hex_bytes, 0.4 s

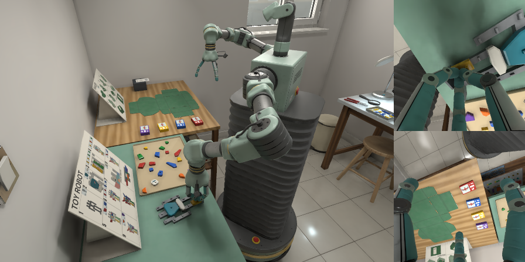R 74 437 1330, 0 100 0, -55 0 -83, 142, tips 0 -82 147, 71 41 147, -71 41 147. L -7 712 621, 0 100 0, -87 0 -49, 0, tips 0 7 147, 7 -4 147, -5 -4 147. Base. Camera 748, -1 54 84, 100 1 0

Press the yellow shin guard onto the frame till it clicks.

8067E37FF7F87FC8000008008008008008008008008008008017ED8707F9802800C7A8006D872E6A78BE6B89568C86AC800800800
